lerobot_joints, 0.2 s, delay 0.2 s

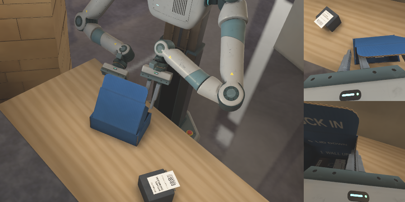R joints 13 34 -69 125 -40 -73 77, 513 -110 135, 92 10 -38, 9 -100 -2, 2. L joints 57 30 -89 137 30 -110 108, 469 109 188, 49 7 -87, 18 -98 2, 25. Torso joints 867. Base. Camera 1375 526 1262, -63 -28 -72, -50 86 10
{"right_j1.pos": 13.5, "right_j2.pos": 34.3, "right_j3.pos": -69.3, "right_j4.pos": 125.5, "right_j5.pos": -39.8, "right_j6.pos": -72.8, "right_j7.pos": 76.6, "right_grip.pos": 2, "left_j1.pos": 57.1, "left_j2.pos": 29.5, "left_j3.pos": -89.1, "left_j4.pos": 137.3, "left_j5.pos": 29.7, "left_j6.pos": -109.9, "left_j7.pos": 107.6, "left_grip.pos": 19, "t1.pos": 867.3, "forward.pos": 0.0, "left.pos": 0.0, "turn_left.pos": 0.0}

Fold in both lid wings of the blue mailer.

{"right_j1.pos": 13.6, "right_j2.pos": 34.5, "right_j3.pos": -69.2, "right_j4.pos": 125.7, "right_j5.pos": -38.9, "right_j6.pos": -72.7, "right_j7.pos": 76.7, "right_grip.pos": 0, "left_j1.pos": 69.6, "left_j2.pos": 39.6, "left_j3.pos": -82.3, "left_j4.pos": 131.4, "left_j5.pos": 63.4, "left_j6.pos": -95.4, "left_j7.pos": 73.2, "left_grip.pos": 40, "t1.pos": 866.6, "forward.pos": 0.0, "left.pos": -0.1, "turn_left.pos": 0.0}
